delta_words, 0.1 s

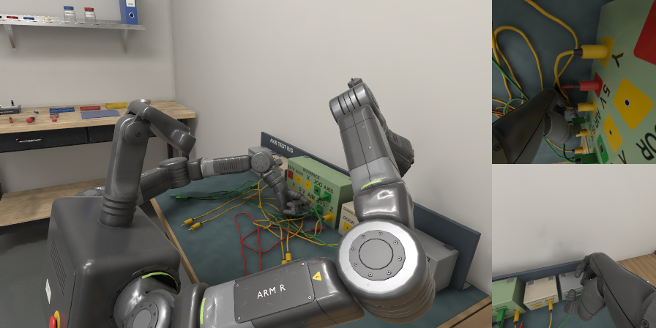R 316 259 669, 6 85 52, 99 0 -12, 14, tips 17 26 106, 17 67 108, 6 44 74, -10 41 66, -22 39 60. L 221 494 901, 89 18 -42, 20 -98 1, 2, tips 12 -35 125, 16 -59 126, 6 -45 62, -10 -43 55, -22 -42 51. Base. Camera 531, 1 35 94, 100 -2 0

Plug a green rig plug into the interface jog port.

R right 0 close 1i500500500m500500500r500500499l500500500 L right 1 tipaway 0 close 2t505473489i505527488m500500500r500500500l501501500 B500500500
